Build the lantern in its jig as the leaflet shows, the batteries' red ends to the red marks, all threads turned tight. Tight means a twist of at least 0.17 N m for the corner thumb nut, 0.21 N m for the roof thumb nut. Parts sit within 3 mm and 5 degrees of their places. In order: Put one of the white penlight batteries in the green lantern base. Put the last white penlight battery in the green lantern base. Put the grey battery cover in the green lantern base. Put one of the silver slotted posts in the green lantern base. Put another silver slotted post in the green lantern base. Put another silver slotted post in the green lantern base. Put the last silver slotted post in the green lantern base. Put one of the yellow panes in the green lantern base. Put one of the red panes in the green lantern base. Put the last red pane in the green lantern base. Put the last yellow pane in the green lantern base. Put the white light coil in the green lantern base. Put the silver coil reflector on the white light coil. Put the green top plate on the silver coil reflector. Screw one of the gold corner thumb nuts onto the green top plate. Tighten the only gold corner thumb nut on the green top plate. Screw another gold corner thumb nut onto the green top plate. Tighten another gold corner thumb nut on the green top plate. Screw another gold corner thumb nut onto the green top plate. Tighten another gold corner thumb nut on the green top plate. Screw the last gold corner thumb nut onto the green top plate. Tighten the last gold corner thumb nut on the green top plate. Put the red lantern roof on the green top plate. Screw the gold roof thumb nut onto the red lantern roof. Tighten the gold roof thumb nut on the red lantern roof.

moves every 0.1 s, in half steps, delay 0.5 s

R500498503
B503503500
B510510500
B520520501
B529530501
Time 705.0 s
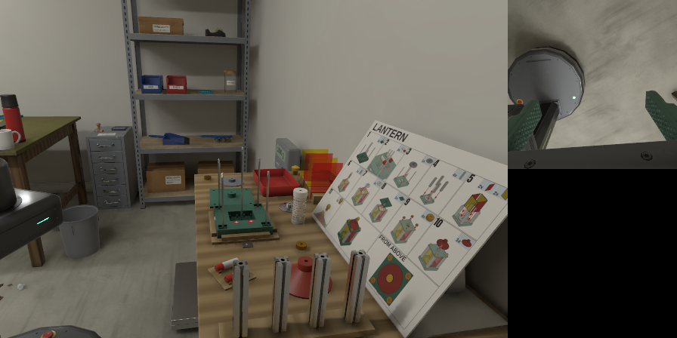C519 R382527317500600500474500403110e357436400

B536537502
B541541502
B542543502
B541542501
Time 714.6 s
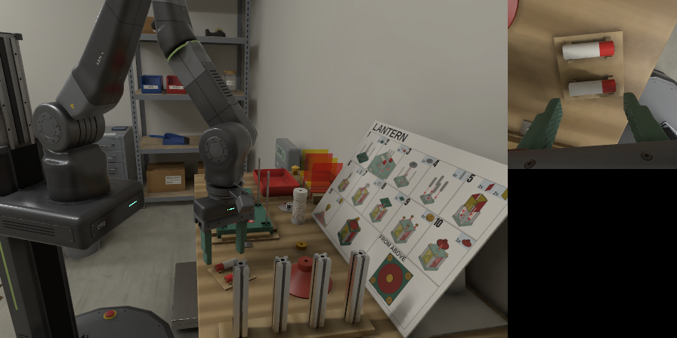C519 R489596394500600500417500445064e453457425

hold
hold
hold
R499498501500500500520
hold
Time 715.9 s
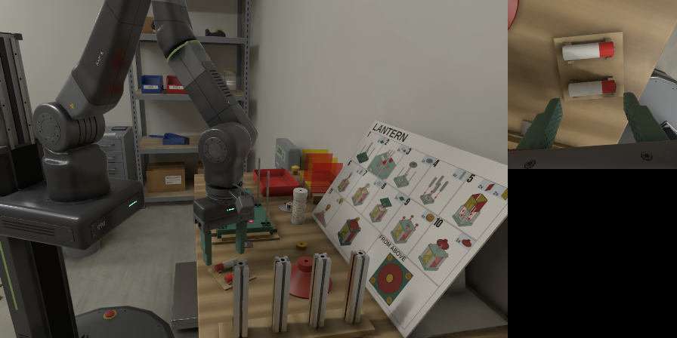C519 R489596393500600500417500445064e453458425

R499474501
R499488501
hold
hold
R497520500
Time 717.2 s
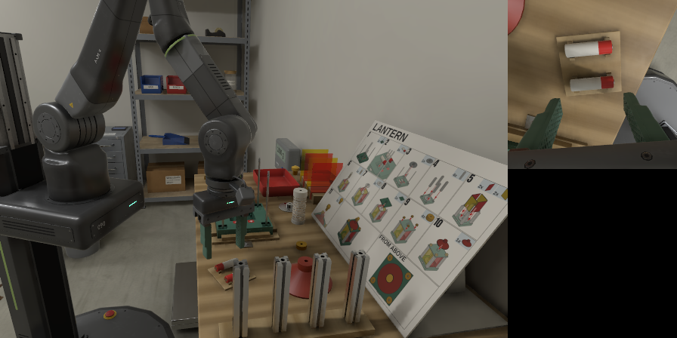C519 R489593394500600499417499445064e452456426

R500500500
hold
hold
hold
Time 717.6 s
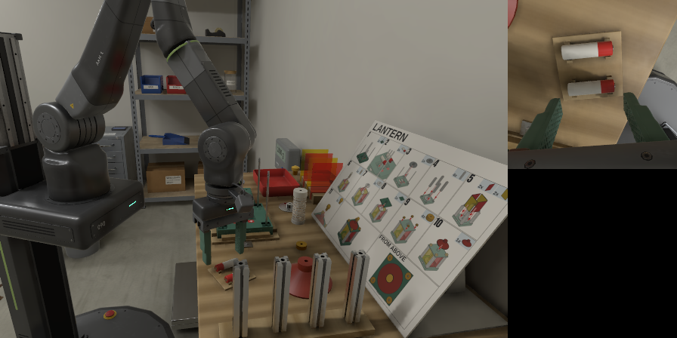C519 R489596393500600499417499445064e453457425

hold
hold
hold
hold
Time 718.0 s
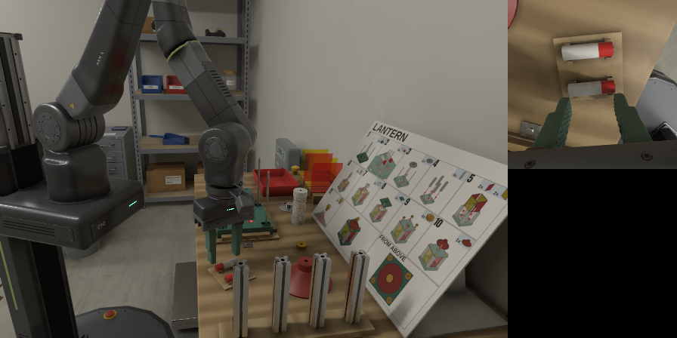C519 R489596393500600499417499445044e454458425

hold
R499498501500500500520
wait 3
R499488501
R499468501
R499456501
R499460501
R499474501
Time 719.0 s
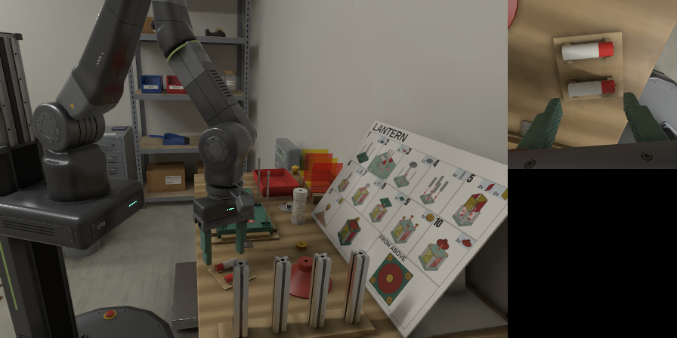C519 R489596393500600499417499445064e453457425

R499488501
hold
hold
R497520500501500499500
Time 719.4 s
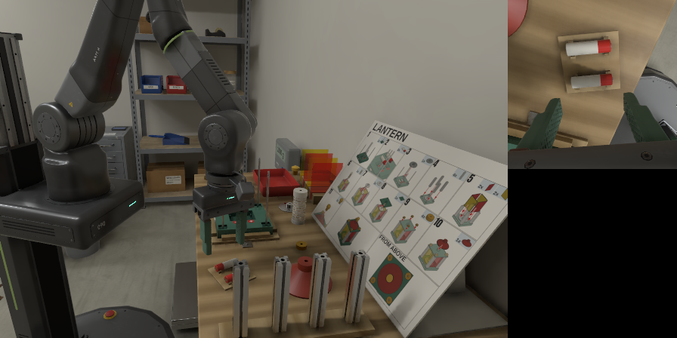C519 R489589394500600499417499445064e450454427

R497540500
R499542501
R500530503
R499516501
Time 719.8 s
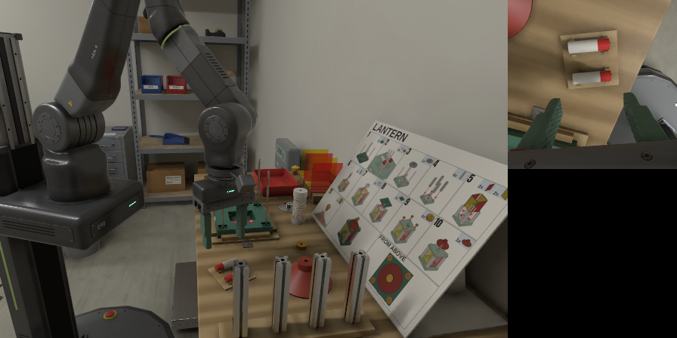C519 R489587394500600499417499445064e447452428

hold
hold
R499498501500500500480
hold
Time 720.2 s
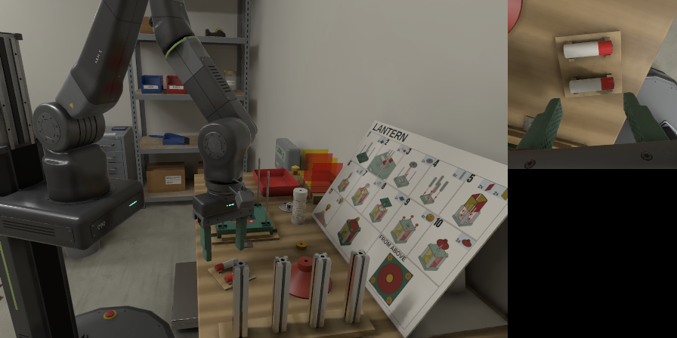C519 R489594394500600500417500445064e452456426

hold
hold
hold
hold
hold
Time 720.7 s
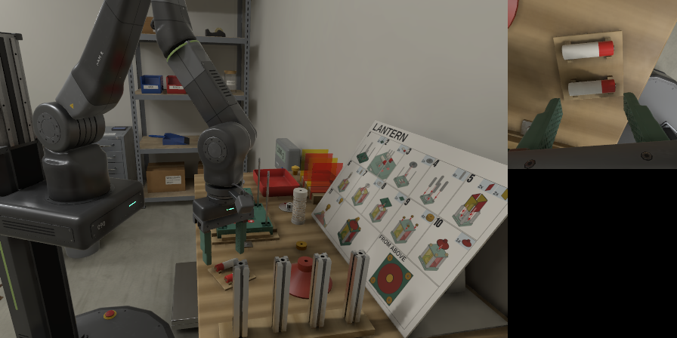C519 R489596394500600500417500445064e453457425

hold
hold
hold
hold
R499500501500500500520
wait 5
R497486500
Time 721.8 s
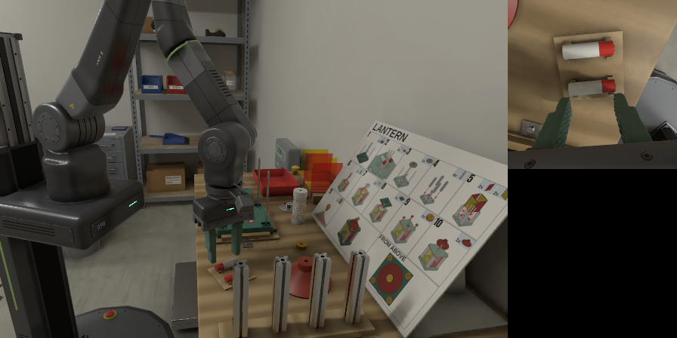C519 R489596394500600500417500445044e453457425

R497466500
R499456501
R499460501
R499474501
hold
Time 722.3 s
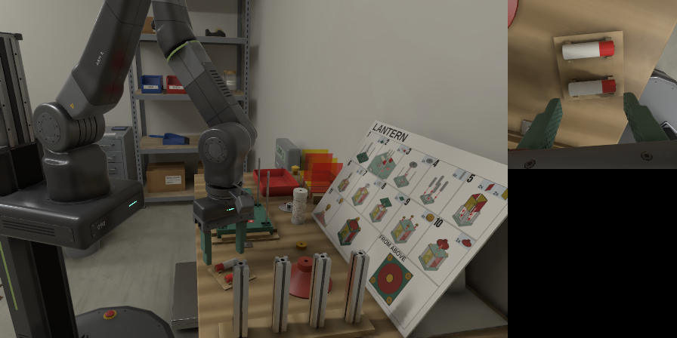C519 R489596394500600500417500445064e453457425

hold
hold
R500518500
R500538500
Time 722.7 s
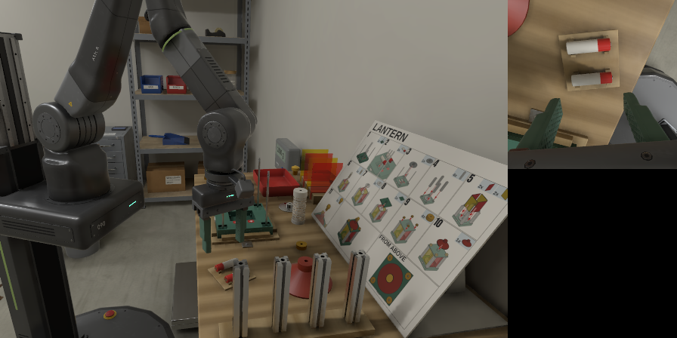C519 R489588394500600500417500445064e448453427

R499542501
R499532501
R499516501
hold
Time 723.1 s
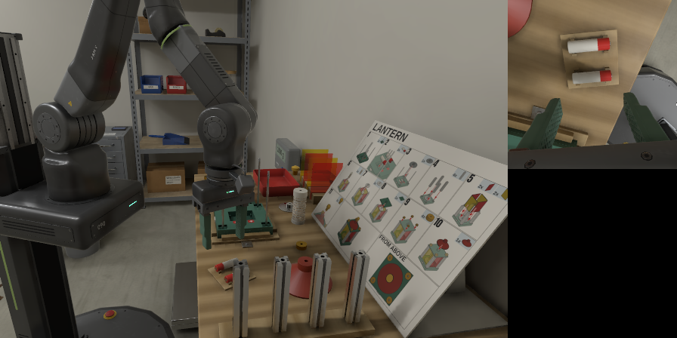C519 R489587394500600500417500445064e447453427

hold
R497498500499500499480
hold
R499500501
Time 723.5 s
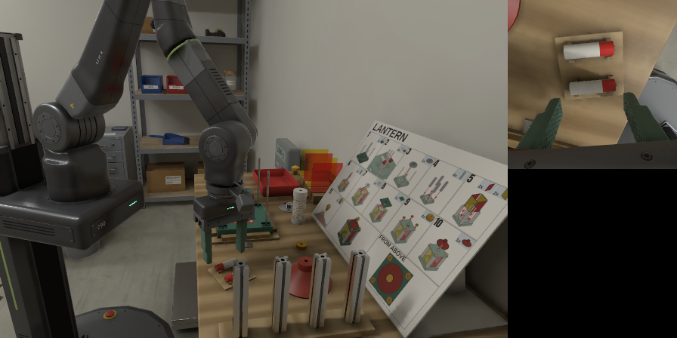C519 R489595394500600500417500445064e453457425

hold
hold
hold
hold
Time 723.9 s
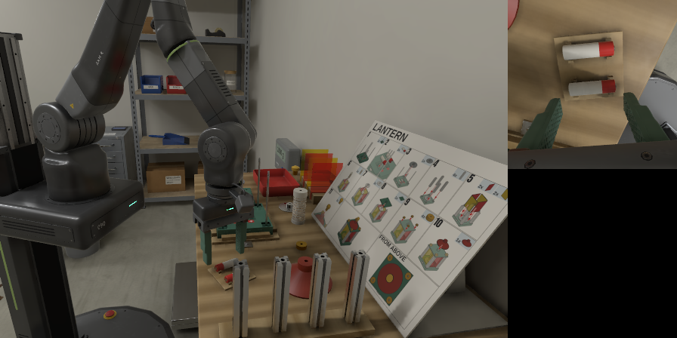C519 R489596393500600500417500445064e453457425

hold
hold
hold
hold
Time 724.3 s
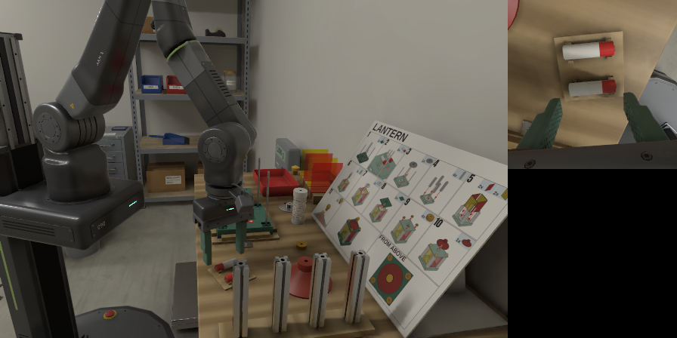C519 R489596394500600500417500445061e453457425

hold
hold
R499498501500500500520
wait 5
R497488500
R497468500
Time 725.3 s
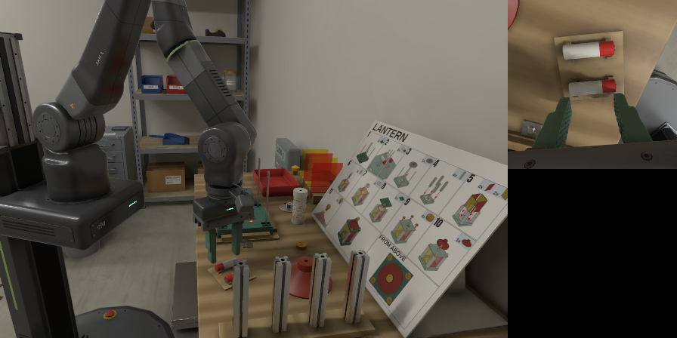C519 R489596394500600500417500445049e453457425

R499456501
R499460501
R499474501
R500488500
hold
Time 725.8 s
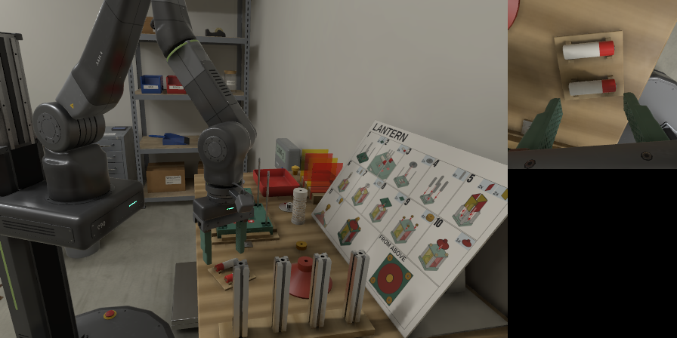C519 R489595394500600500417500445064e453457425

hold
hold
R499526499
R500550494501500501500
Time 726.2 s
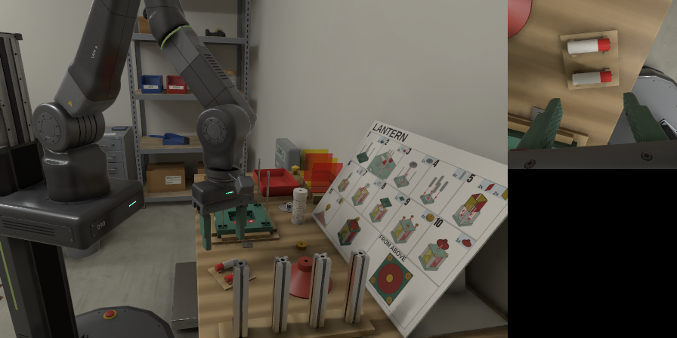C519 R489587394500600500417500445064e447453428

R500554494
R500540497
R497520500
hold
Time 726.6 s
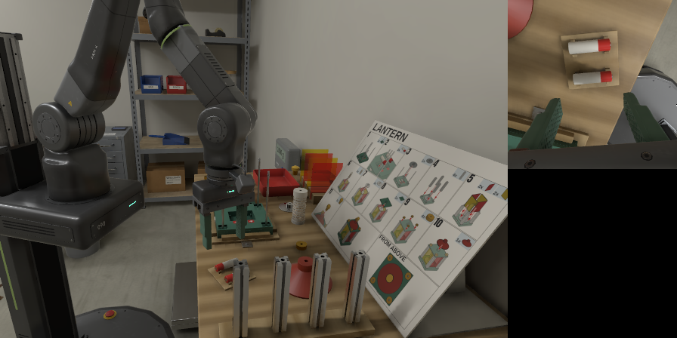C519 R489587393500600500417500445064e447452428

R499500501
R499500501500500500480
hold
hold
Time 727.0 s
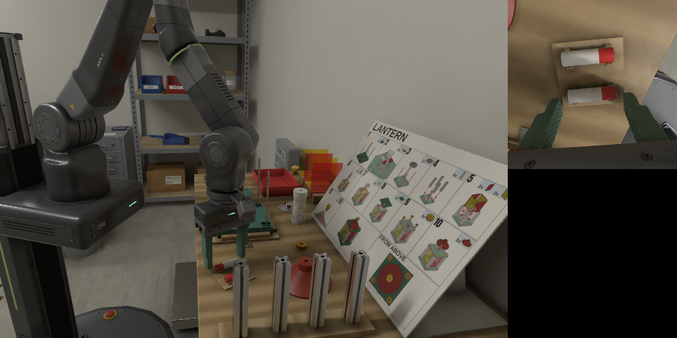C519 R490598392499600500417500445064e455459424

hold
hold
hold
R499500501499500499493
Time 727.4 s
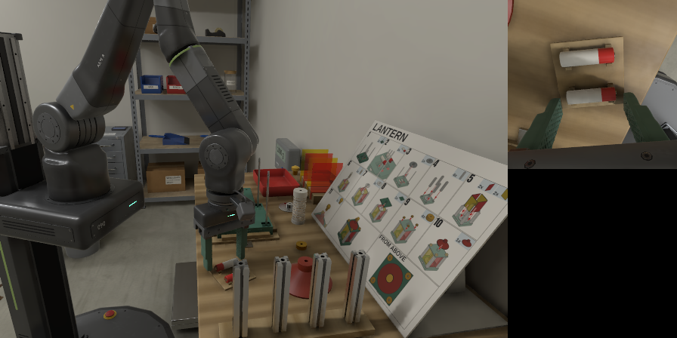C519 R489598392499600500417500445064e455459424

R499500501499500499504
hold
hold
hold
hold
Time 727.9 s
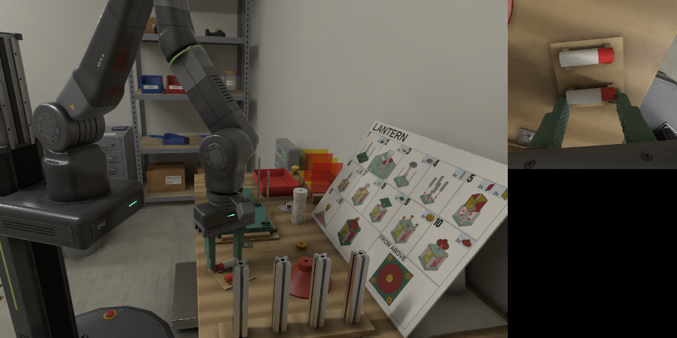C519 R489598392499600500417500445049e455459424

hold
R500470500
R500438500
R499406501
R499386504501498501500
R503378517503488506500
R509380534506476511500
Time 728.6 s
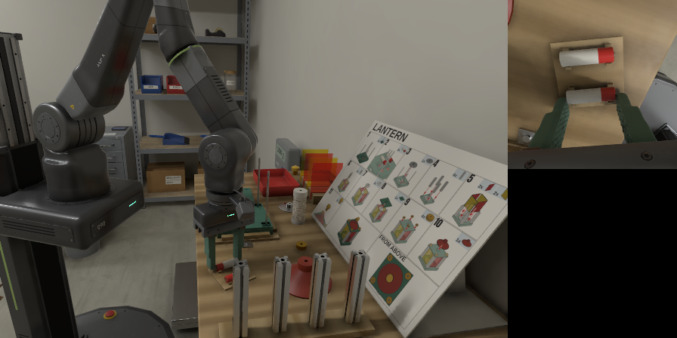C519 R489598392500600500417500445049e455459424

R516394558509460520500
R522410581511444525500
R527428597514432531500
R529442605514426534500
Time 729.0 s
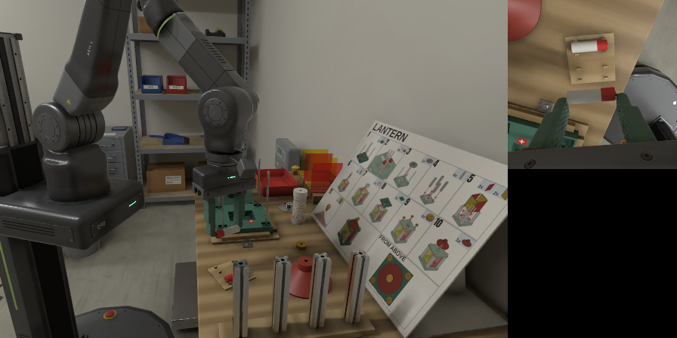C519 R490576393499600500418500443049e443449429

R532450605516422535500
R530456600516426535500
R524470583513438530500
R519490564510452521500
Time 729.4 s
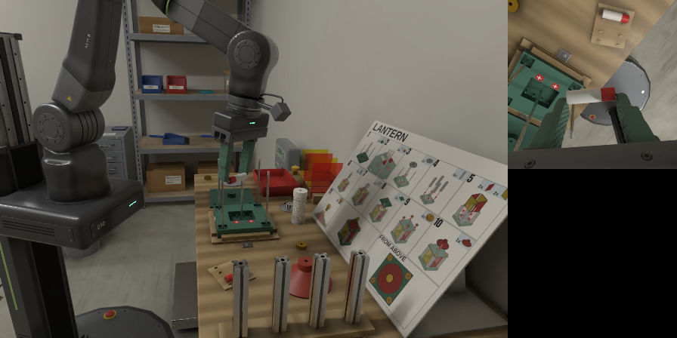C519 R494554407483598504443493418049e435444438

R511524540507468513500
R503556520504482510500
R496578507500494514500
R493586501497500523500
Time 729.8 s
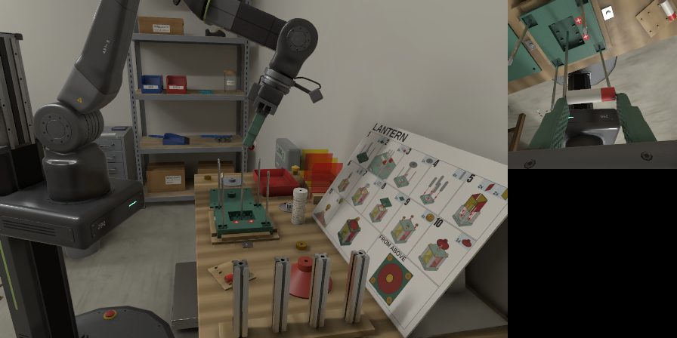C519 R501543429458591497496495400049e443447448

R490586499494500534500
R489580497493500538500
R489570497494500531500
R490560499496500521500
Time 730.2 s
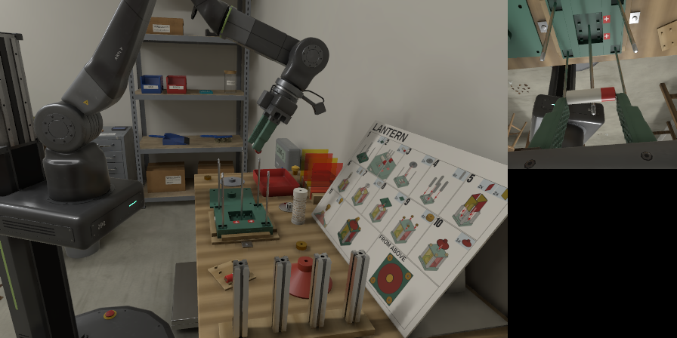C519 R503551437449586491518500402049e452453454

R490554499
R493552499
R496546499500500500500
R497536500
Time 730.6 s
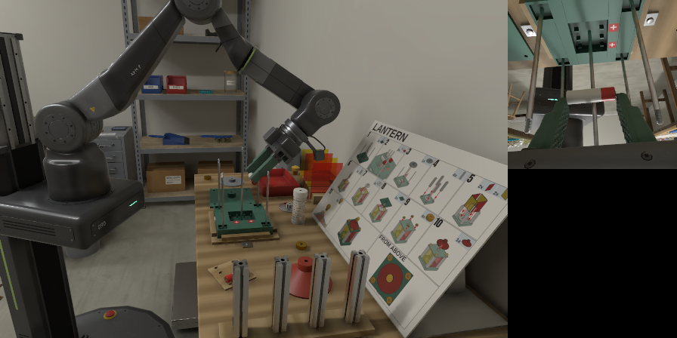C519 R501571436428568488517501402049e473472456

R497520500
hold
hold
R499498499
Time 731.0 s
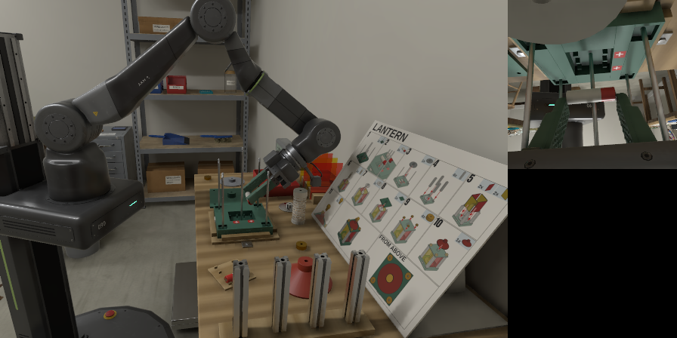C519 R500583436424564487517500402049e479480456

hold
hold
R497510497
R497522497497498500500
